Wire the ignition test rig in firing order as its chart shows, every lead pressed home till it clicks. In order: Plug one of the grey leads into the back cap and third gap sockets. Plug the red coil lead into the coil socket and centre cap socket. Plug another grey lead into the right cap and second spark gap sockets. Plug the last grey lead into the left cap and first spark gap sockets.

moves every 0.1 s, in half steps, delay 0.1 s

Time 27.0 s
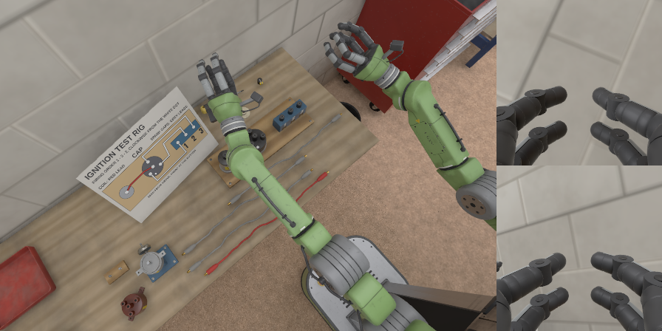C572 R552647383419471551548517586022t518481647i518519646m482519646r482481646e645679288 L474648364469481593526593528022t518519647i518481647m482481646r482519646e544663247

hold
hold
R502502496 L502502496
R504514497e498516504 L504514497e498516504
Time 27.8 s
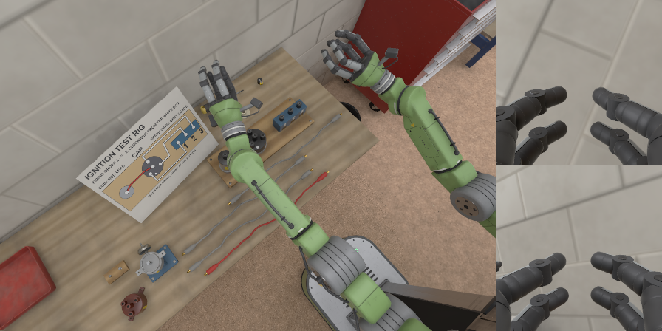C572 R551657383419471551548517586022t518481647i518519646m482519646r482481646e645688288 L474657364469481593526593528022t518519647i518481647m482481646r482519646e544672247

R501544498e498546504 L502544496e498546504
R502540496e498542504 L504538497e498542504
R502538496e498542504 L504538497e498542504
R504540497e498544504 L502540496e498542504
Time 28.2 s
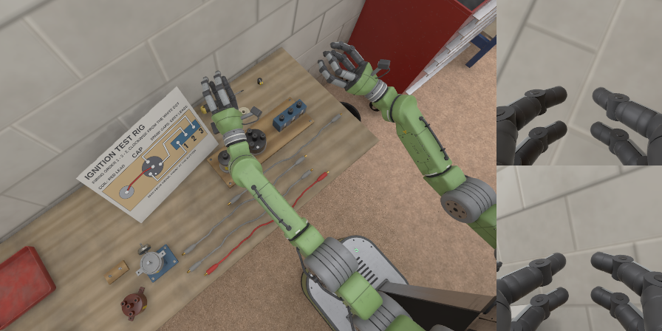C572 R551666383419471551548516586022t518481647i518519646m482519646r482481646e645698288 L474667364469481593526593528022t518519647i518481647m482481646r482519646e544682247

R503542499e498544504 L502540496e496542503
R501542498e498542504 L501540498e498542504
R501538498e498540504 L501538498e498540504
R502538496e498540504 L501538498e498540504
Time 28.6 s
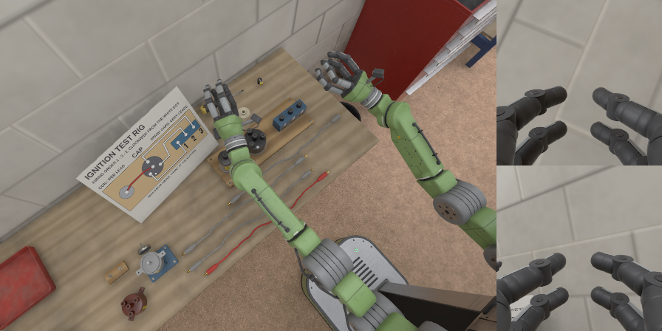C572 R551676383419471551548516586022t518481647i518519646m482519646r482481646e645707288 L474676364469481593526593528022t518519647i518481647m482481646r482519646e544691247

R502538496e498540504 L504538497e498540504
R502534496e498538504 L504534497e499536502
R501520498e495530504 L502520496e496528503
R501508498e498514504 L501506498
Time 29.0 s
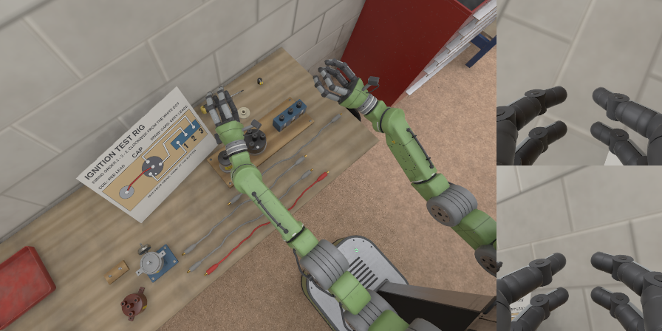C572 R551683383419471551548516586022t518481647i518519646m482519646r482481646e644715288 L474684364469481593526593528022t518519647i518481647m482481646r482519646e544699247

hold
Re496500503 Le496500503
hold
hold
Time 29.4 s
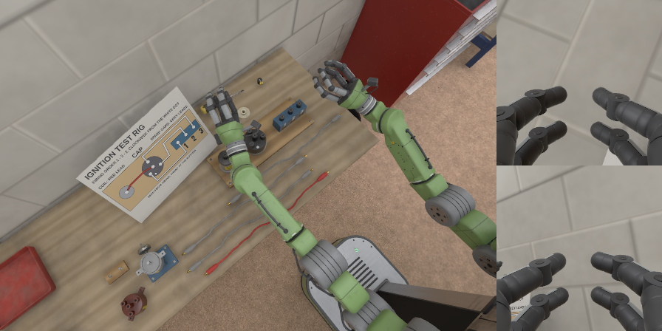C572 R551683383419471551548516586022t518481647i518519646m482519646r482481646e644715288 L474684364469481593526593528022t518519647i518481647m482481646r482519646e544699247

R513490489502496492500 L505492478494500499500
R524486477502492483500e509486496 L506486455487500495500e514474466
R522500464504488475500 L501496430481500492500
R511518458504484471500e507494495 L493514417475500491500e514482449
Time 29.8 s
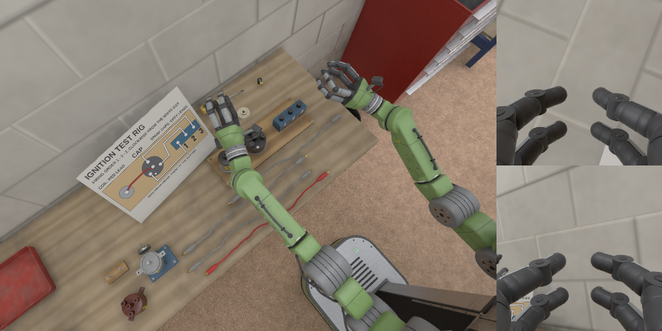C572 R554682379413480546545510589022t518481647i518519646m482519646r482481646e647713285 L474683355468490594529594520022t518519647i518481647m482481646r482519646e547694240

R501528460505484469500e504502500 L485528415469500490500e508496452
R496534461506484467500e504496497 L481532417470500488500e504506459
R496534461505484466500e504490497 L480534419470500488500e501508464
R498534458505484466500e501492498 L483532418469500490500e496512469
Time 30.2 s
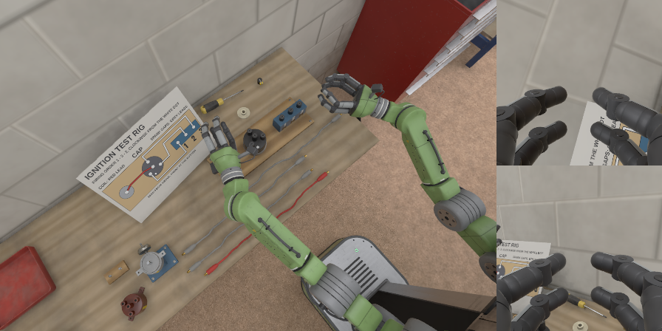C572 R553690370406500535535497594022t518481647i518519646m482519646r482481646e649712284 L470690337468512594535594500023t518519647i518481647m482481646r482519646e549695230

R499532459505482466500e498500504 L484530416469500490500e492516473
R499530459506482467500e493502510 L485530415470500488500
R498530461506484467500e490500510 L484532416468500487500
R496530461504484468500e489498512 L484530419468502487500
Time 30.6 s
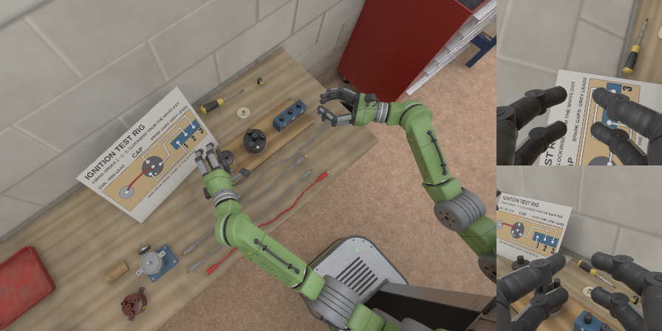C572 R553698361405522524521485597022t518481647i518519646m482519646r482481646e648713284 L466697319470535589542588479023t518519647i518481647m482481646r482519646e548695224

R497530464504484468500e485498515 L484530421470502488500
R497528464505482466500e483496516 L484530421469500490500
R497528464505482466500 L485530422467500489500
R498526465506484467500e478494515 L486528424467500489500
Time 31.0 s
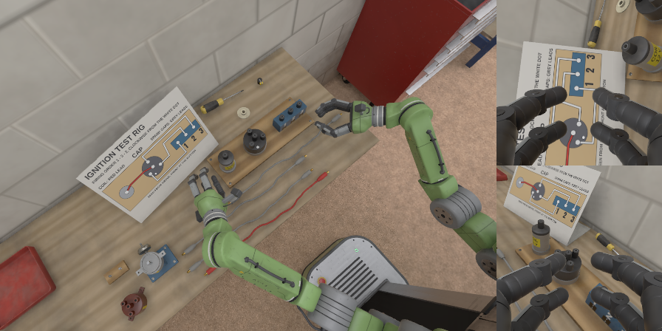C572 R551705353411544513504479598022t518481647i518519646m482519646r482481646e645712287 L463704302474556578549578460023t518519647i518481647m482481646r482519646e545692220

R498526465506484467500e474498518 L485528426468500487500
R497524467504484468500e472492519 L487528427470500488500
R496524469504484468500 L486526429469500490500
R496526469505484466500 L486528429467500489500
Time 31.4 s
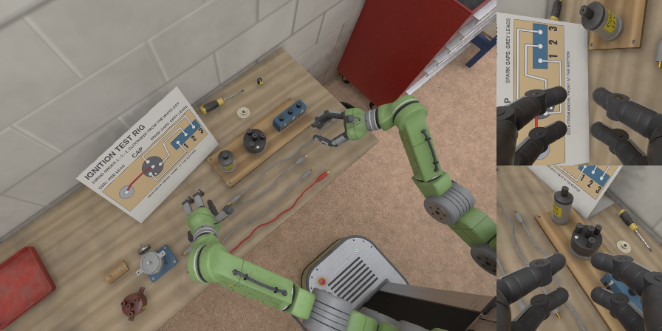C572 R551712345424564506488477596022t518481647i518519646m482519646r482481646e640710289 L459711286479574563554563444023t518519647i518481647m482481646r482519646e541687219

R496524469505482466500 L488526430469500490500
R498522470505484466500 L488526430469500490500
R498522470506484467500 L489526433470500488500
R496524469505484469500 L487526432470500488500
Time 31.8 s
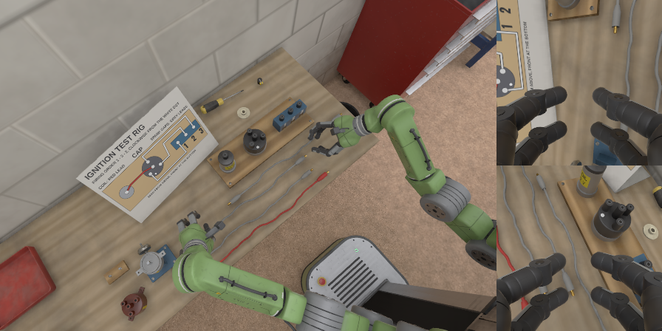C572 R550718339442581501470478593022t518481647i518519646m482519646r482481646e634704290 L456718271485588545558544432023t518519647i518481647m482481646r482519646e536683218

R496524469504484468500 L488526434469500490500
R496526469505484466500 L488528434469500490500
R497532471506484467500e461486502 L489538440469500490500
R498540474505484469500 L492548448469500490500
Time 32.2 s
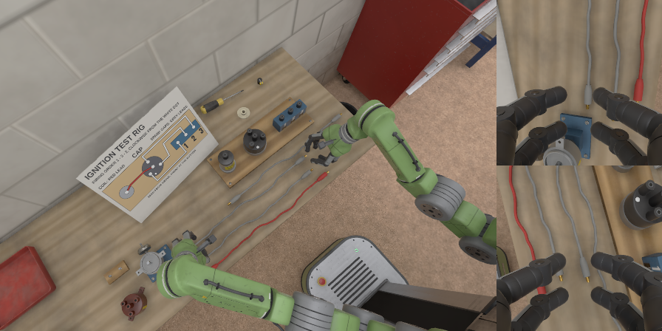C572 R549725332464593498454484588022t518481647i518519646m482519646r482481646e627700290 L452726256493597524561523424023t518519647i518481647m482481646r482519646e529682219

R497552480505484469500 L494560465472500492500
R498564487505484469500 L497568480478500495500
R499576493505486469500 L502574492482500495500
R502580496504486471500 L503570499484498496500
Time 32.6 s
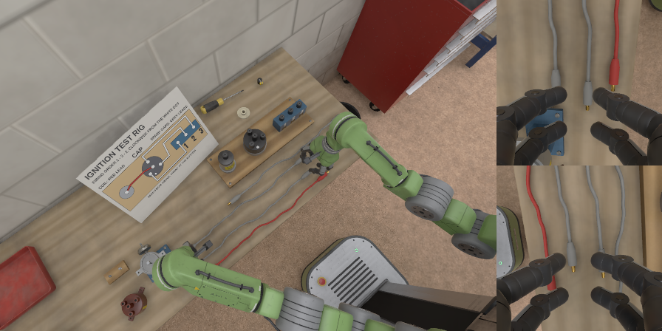C572 R549739329487599498442494581022t518481647i518519646m482519646r482481646e619700290 L451741250499600507561506421023t518519647i518481647m482481646r482519646e525686221

R501566498503488477500 L504556502488500498500
R501546498503492486500 L504538502492500498500
R504524497503496495500 L503520499
L505504498499500502500
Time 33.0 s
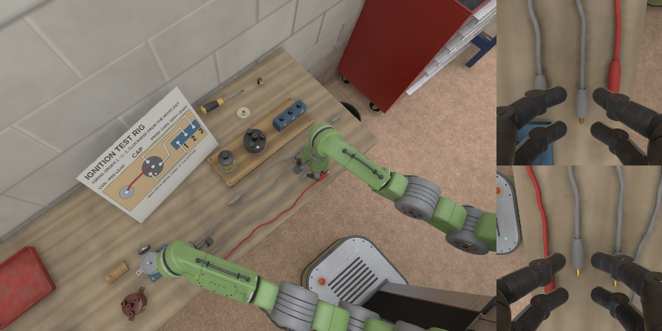C572 R549750329500600500436500577022t518481647i518519646m482519646r482481646e615702290 L451750250501600500562499422023t518519647i518481647m482481646r482519646e524690223

hold
R504498500500500500500
Le489550503
Le489550503
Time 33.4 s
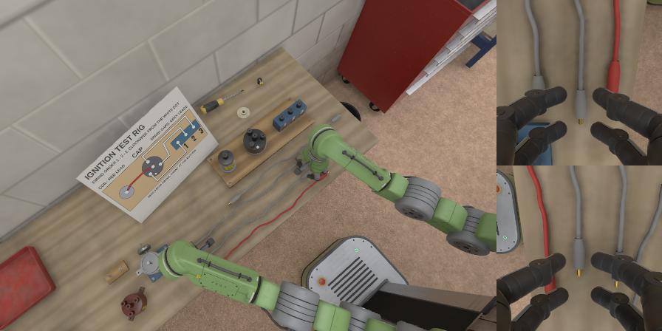C572 R549750329500600500436500577022t518481647i518519646m482519646r482481646e615702290 L451750250500600500562500421023t518519647i518481647m482481646r482519646e524690223

hold
hold
R505498498 L505496498
hold
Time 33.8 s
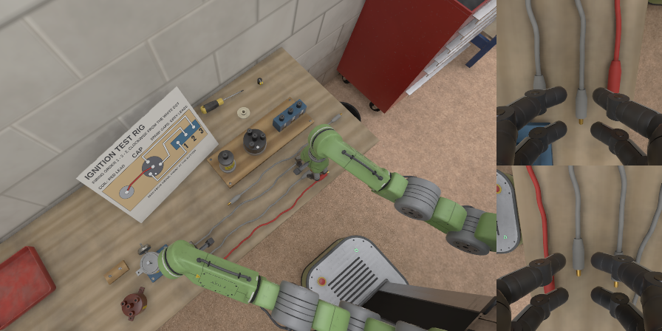C572 R549750329500600500436500577022t518481647i518519646m482519646r482481646e615702290 L451750250500600500562500421023t518519647i518481647m482481646r482519646e524690223

R504498500 L504496500
hold
hold
R501510498e496498503 L500510496e495514502
R499524497e497496501 L497524494e491528500
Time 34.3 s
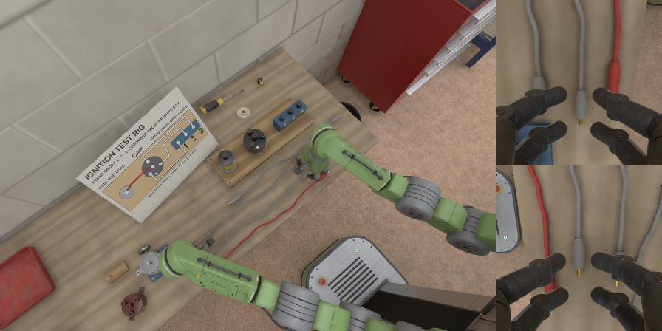C572 R549751329500600500436500577022t518481647i518519646m482519646r482481646e615702290 L451751250500600500562500421023t518519647i518481647m482481646r482519646e524691223

R496536495 L496536491500498500500
R497542494 L492540489
R498544495502502501500 L494542490
R498542495 L496540491502498501500
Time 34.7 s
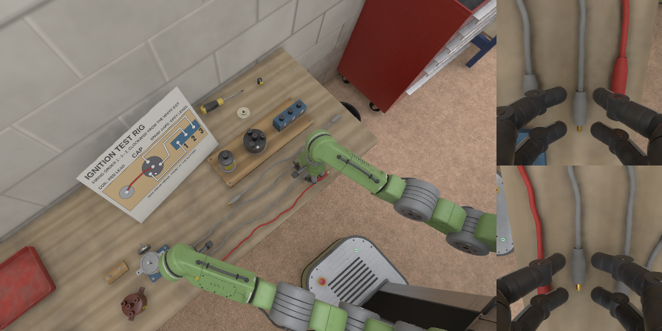C572 R548760328500600500437500577022t518481647i518519646m482519646r482481646e615705290 L449760248501600500563500422023t518519647i518481647m482481646r482519646e522696223

R499534497 L501534494
R503526499 L501524498
R504518500 L503516499
R504512500 L503510499499500502500
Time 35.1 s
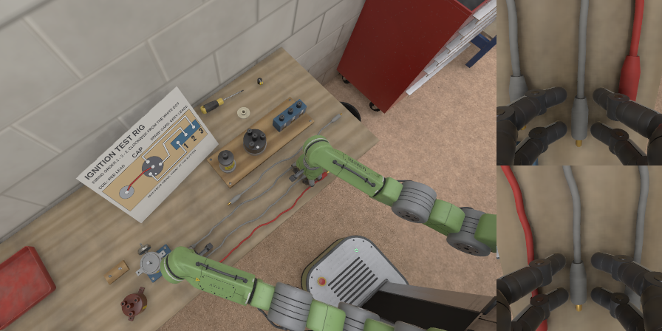C572 R548766328500600500437500578022t518481647i518519646m482519646r482481646e615708289 L449766247500600500563500423023t518519647i518481647m482481646r482519646e522699222

Re494522503 L504506500e499524502
hold
hold
R503500499
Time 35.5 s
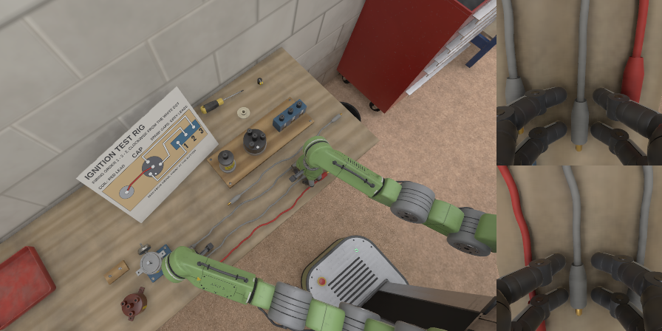C572 R548767328500600500437500578022t518481647i518519646m482519646r482481646e615710289 L449767247500600500563500423022t518519647i518481647m482481646r482519646e522702222

hold
R503500499 L503498499
R503502499 L503500499
hold
Re494508503
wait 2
R503502499500500500500t500503500i500498500m500498500r500502500 Lt500497500i500503500m500502500r500498500
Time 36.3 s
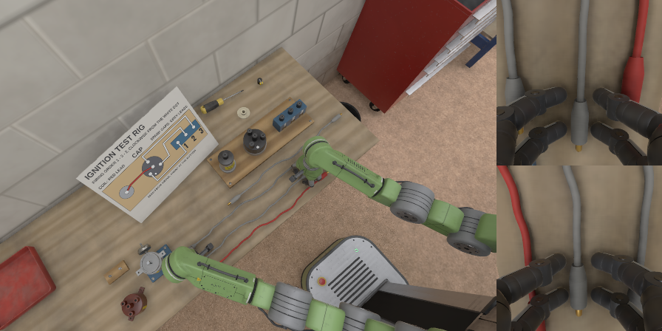C572 R548767328500600500437500578022t518481647i518519646m482519646r482481646e615710289 L449767247500600500563500423022t518519647i518481647m482481646r482519646e522702222

Rt500505500i500496500m500496500r500504500 Lt500495500i500505500m500505500r500495500
Lt500495500
Rt500505500i500496500m500496500r500504500 Lt500495500i500505500m500505500r500495500
Rt500505500i500496500m500495500r500504500 Lt500495500i500505500m500505500r500495500
Rt500505500i500496500m500500501r500499500 Lt500495500i500505500m500500499r500501500
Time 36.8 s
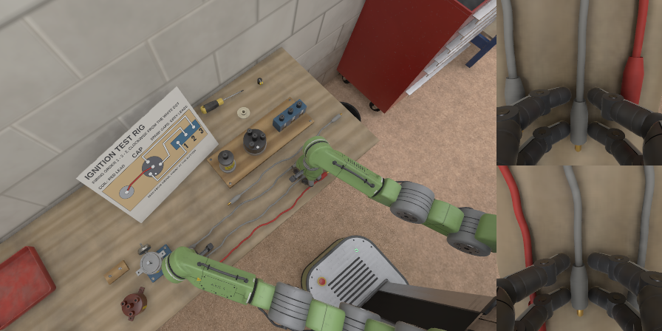C572 R548767328500600500437500577012t518486647i518515646m482515647r482484647e615710289 L449767247500600500563500423011t518513647i518486647m482485647r482515647e522702222

Rt500505500i500496500r500499500 Lt500495500i500505500m500500499r500501500
Rt500503500i500495500m500501500 Lt500495500i500505500
Rt500499500i500498500 Lt500500499i500506500
Rt500512494i500484492m500482492r500518493 Lt500498499i500502499r500499499
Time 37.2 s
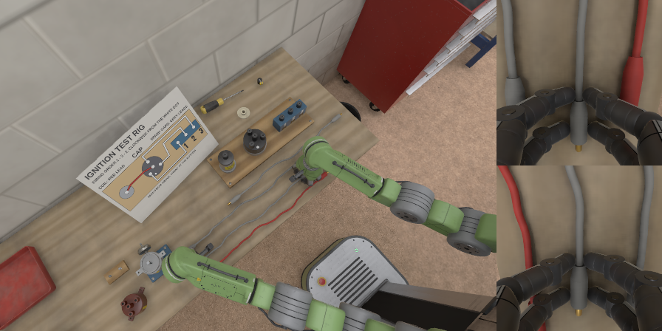C572 R548767328500600500437500577006t518490647i518512647m482515647r482483647e615710289 L449767247500600500563500423005t518510648i518489648m482484646r482516647e522702222

Rt500523488i500469482m500466482r500533483 Lt500486494i500519491m500517494r500482493
Rt500531480i500460470m500457471r500542472 Lt500474486i500532479m500531483r500467482
Rt500530481i500460472m500459472r500541473 Lt500468479i500542469m500541473r500458472
R503496499r500540473 L504496500r500460473
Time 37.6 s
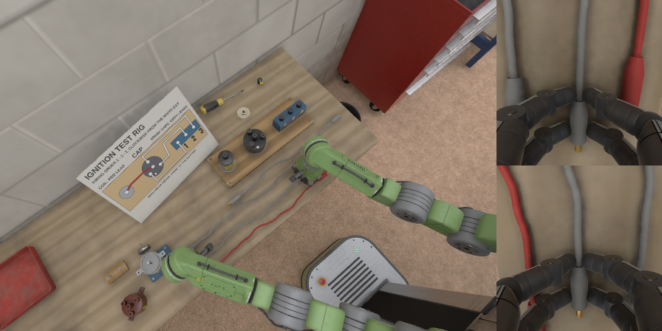C572 R548767328500600500437500577003t518491646i518510646m482513646r482487646e615710289 L449767247500600500563500423003t518509647i518490647m482486646r482513646e522702222

R504474500499504506500 L503472499505498498500t500469480m500539474
R504446502500508513500 L502442501510494499500t500471482i500539473m500536477r500463477e495480493
R506418501499510520500e523488499 L504410500514492496500t500475486i500534479m500530483r500469482e492470489
R508402502496512525500e511492501 L509396505519490494500t500473484i500537476m500534480r500465479e488462489
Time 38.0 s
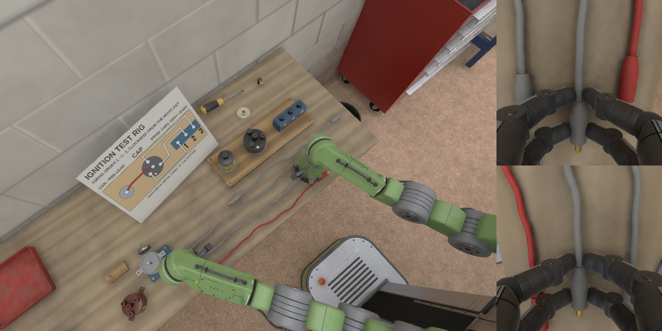C572 R547760328494600500440496580003t518491646i518510646m482513646r482487646e619709288 L449759248501600505565503424003t518509647i518490647m482487645r482513646e522699221

R507406513496514529500e507498508 L515400526524486493500t500470481i500540471m500538476r500462475e490458493
R505418525495516531500 L523412551528484490500t500469480i500542470m500539475r500460474e496466498
R504436539495518531500 L530432571531484489500e503480504
R505450546496518532500 L535448582533484488500e511490506
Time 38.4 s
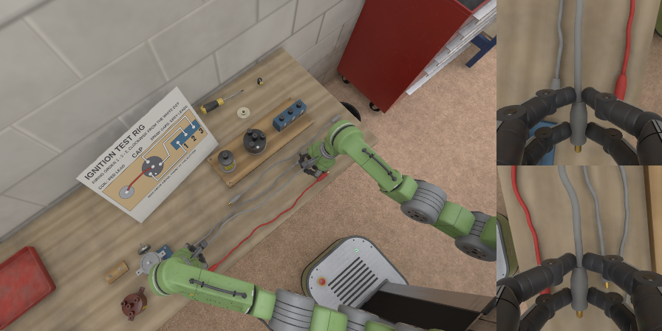C572 R548740332472596499451486586003t518491646i518510646m482513646r482487646e625709290 L452739255505597524573512433003t518509647i518490647m482487645r482513646e523692220

R506458548496516532500 L540456587533482488500
R506462548496516532500 L541456588533482488500
R504462548496516532500 L541458588533482488500
R506464548496516532500 L541460588533482488500
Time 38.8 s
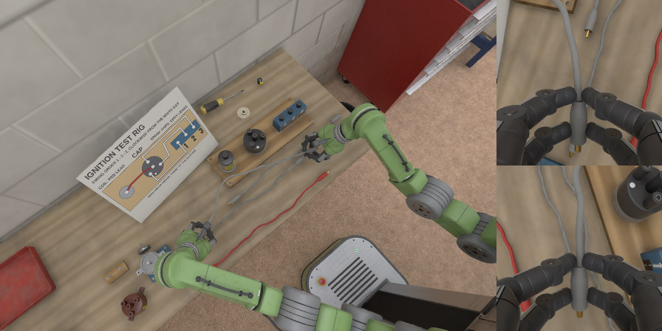C572 R548731342450587502467479592003t518491646i518510646m482513646r482487646e630711294 L460730275508588547583520448003t518509647i518490647m482487645r482513646e528692221

R505464550496518532500 L540464590535482489500
R504468552496518532500 L540468590535484489500
R504472552496518532500 L540470590534484491500
R504476552498516533500 L542474591534482491500m500539474
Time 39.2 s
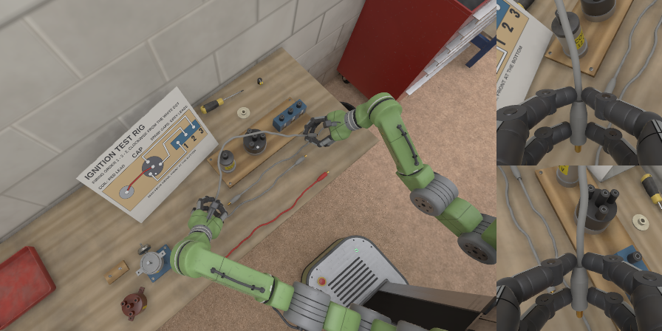C572 R547724354432573507484476596003t518491646i518510646m482513646r482487646e634714296 L469722295507573568590524465003t518509647i518490647m482487645r482512646e534697223

R504480552498516533500 L542478591533482488500
R506482553498518533500 L542484591533482488500
R503486554496518532500 L541488592534482491500
R503492554495518534500 L543492593534482491500r500461474
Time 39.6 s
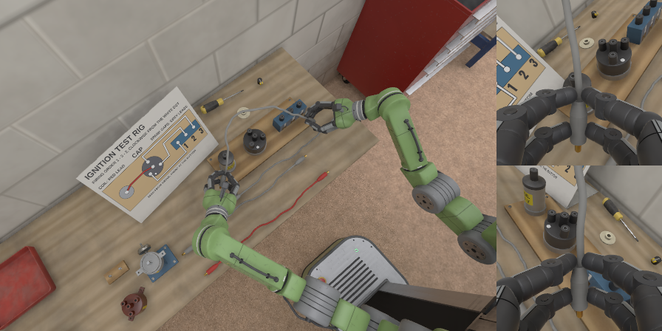C572 R548719366418555515502476597003t518491646i518510646m482513646r482487646e638718298 L477717316502555584596523483003t519509647i518490647m482487645r482512646e542704226

R502496556497518535500 L542496595534482491500
R503500558498518533500 L544498596534482491500
R501500557496518532500e508508506 L544500596534482491500
R499502556496516532500e507502504 L542502595534482491500e531538526
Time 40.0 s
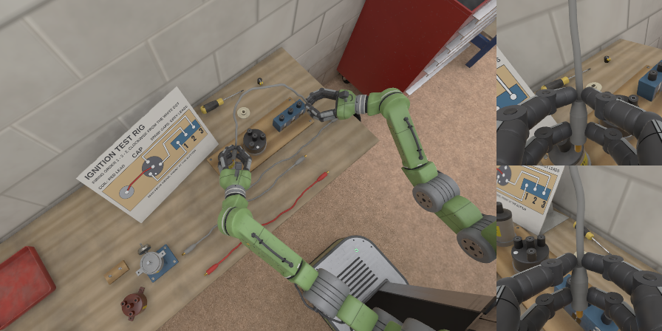C572 R547718379409534525520482596003t518491646i518510646m482513646r482487646e641722300 L486716337494533594599517501003t518509647i518490647m482487645r482512645e550712231

R499510552498516533500e503500504 L543506593534480491500e529540531
R499518549498518533500 L540514590534480491500
R494538540497518530500 L532534576531482494500
R489558526497516528500 L520558556528486495500
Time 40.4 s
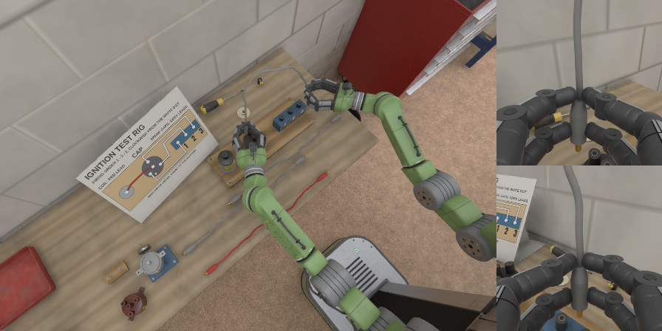C572 R547720391407512536535491593003t518491646i518510646m482513646r482487646e641724301 L495717357482510598598507517003t518509647i518490647m482487645r482512645e555720237

R489560512497514523500t500529482 L508562532521488495500
R490546501499510515500 L501550512511492497500
R496526495501504507500e496526498 L500528500505496498500t500471482i500539473m500536477r500464477e500514504
Lt500477487i500532481m500528485r500471484
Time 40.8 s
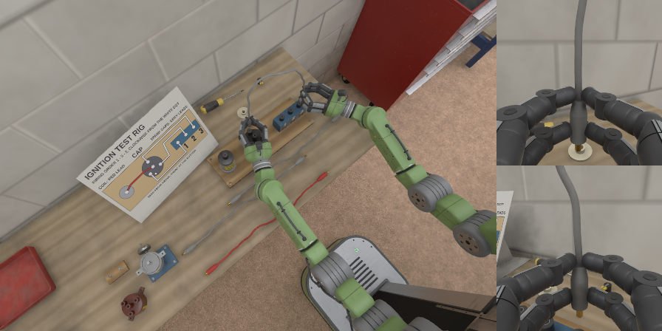C572 R545731394410500543543499590003t518491646i518510646m482513646r482487646e640731300 L496729364475499597597501525003t518509647i518490647m482487645r482512645e556727240

hold
hold
hold
hold
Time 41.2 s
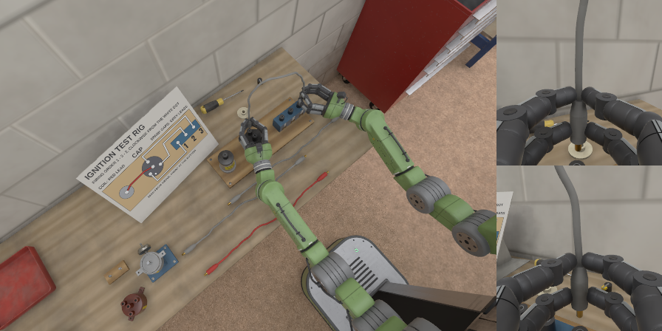C572 R545732394410500543543498590003t518491646i518510646m482513646r482487646e640732300 L496729364475499597597501525003t518509647i518490647m482487645r482513646e556727240

R497498496
hold
hold
hold
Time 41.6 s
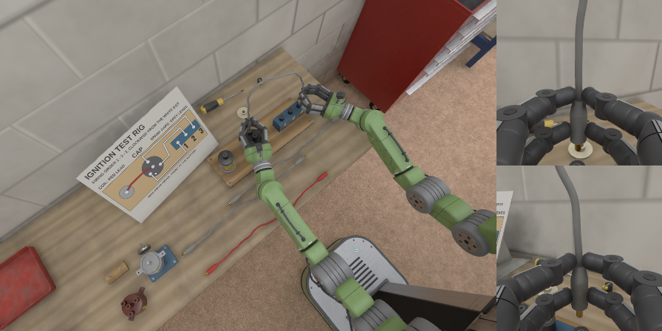C572 R545732394410500543543498590003t518491646i518510646m482513646r482487646e640732300 L496729364475499597597501525003t518509647i518490647m482487645r482513646e556727240

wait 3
R502506496501500503500 L501506498
R504514497 L502514496
R504518500501500503500 L502518496501500503500
R504516500 L502516496
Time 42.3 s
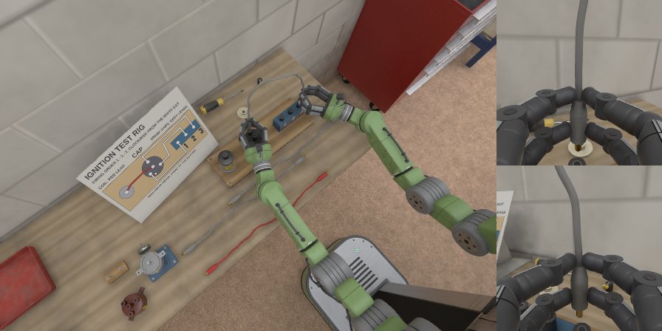C572 R545734394410498543543499590003t518491646i518510646m482513646r482487646e640733300 L496732364475499597597501525003t518509647i518490647m482487645r482513646e556729240

R504514497 L502512496
R502510496 L501510498
R499510497 L501510498
R499512497 L501512498
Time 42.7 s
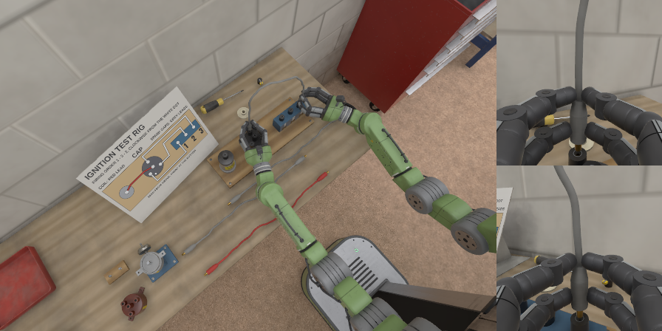C572 R545737394410498543543499590003t518491646i518510646m482513646r482487646e640734300 L496735364475498597597502525003t518509647i518490647m482487645r482513646e556730240

R501516498 L501518498
R501524498i500461472r500539474 L501524498t500475486i500534479m500531483r500469482
R501530498 L500528500t500473484i500537475m500534480r500466479
R500532500 L500530500t500470481i500540471m500538476r500462475
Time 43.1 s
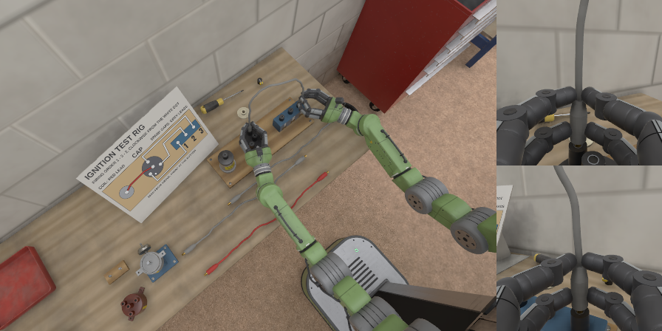C572 R545740394410497543543498590003t518491646i518510646m482513646r482487645e640735300 L496737363475497597597502525003t518509647i518490647m482487645r482513646e556732241

R498536499 L500536500t500469480i500542469m500539474r500461473
R498538499 L499540502
Li500542470r500461474
hold
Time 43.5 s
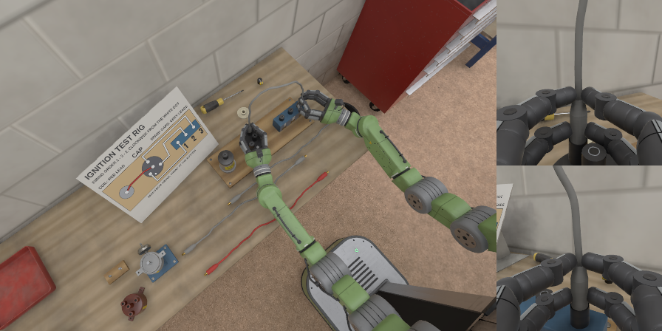C572 R545741394410495543543498590003t518491646i518510646m482513646r482487645e639735301 L496739363475496597597502525003t518509647i518490647m482487645r482512645e555733241

R500524500 L501522503
R500514500 L500512500
R501502498 L500502500
R501492498 L501492498
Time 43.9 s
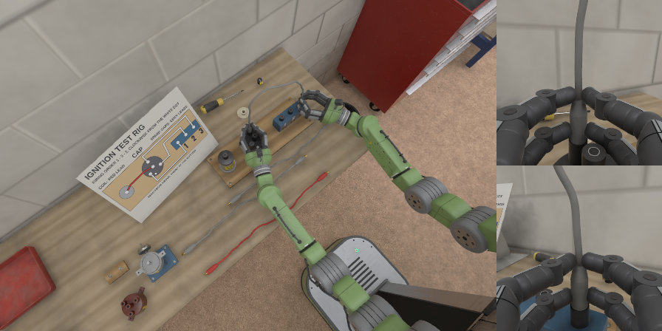C572 R545741394410497543543498590003t518491646i518510646m482513646r482487646e640735300 L496739363475497597597502525003t518509647i518490647m482487645r482512645e556732241

R501490498 L501490498
hold
hold
R502492496t500528483i500462474m500460474r500538475 Lt500470481i500540471m500537476r500462475
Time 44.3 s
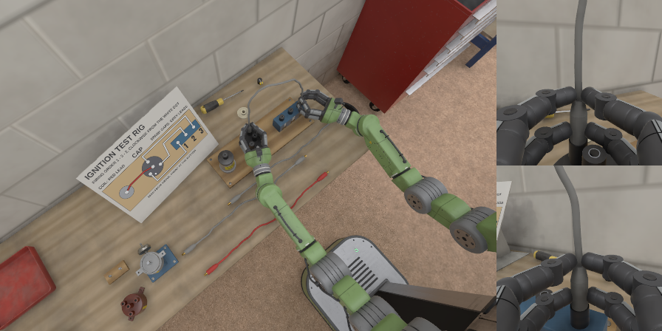C572 R545741394410498543543499590003t518491646i518510646m482513646r482487646e640735300 L496739364475499597597502525003t518509647i518490647m482487645r482512645e556732240

R502494496t500518490i500474485m500472485r500527486 L503492499t500481489i500528483m500526486r500474486
Rt500500498i500495497m500493497r500507497 L503494499t500499497i500505496m500507497r500494497
R505494496502500501500t500490501i500508501m500506501r500495501 L503494495t500510500i500492500m500495501r500506501
R516488491t500489501i500510501m500507501r500494501 L507486483t500511500i500490500m500494501r500507501
